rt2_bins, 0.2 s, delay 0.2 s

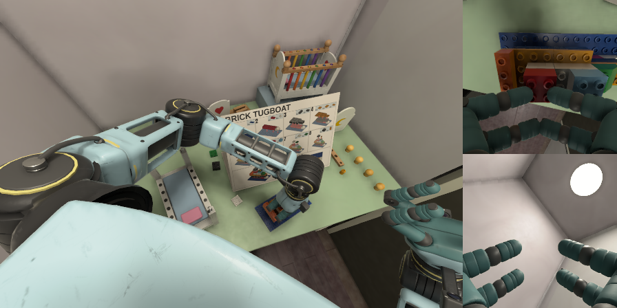R 297 -165 469, 16 50 85, -1 -86 51, 34, tips 19 -25 109, 19 25 109, -19 25 110, -19 -25 110. L 335 -43 82, -4 -7 -100, 86 -51 0, 12, tips 19 14 107, 19 -14 107, -19 -6 104, -19 6 105. Base. Head 29 57. Camera 111 34 659, 47 26 -84, 48 -88 0

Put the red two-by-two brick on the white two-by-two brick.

0 128 128 128 128 128 128 178 128 128 128 128 128 128 128 128 128 128 128 128 128 128 128 128 128 128 255 128 130 129 128 125 130 128 125 130 128 131 130 128 128 128 128 128
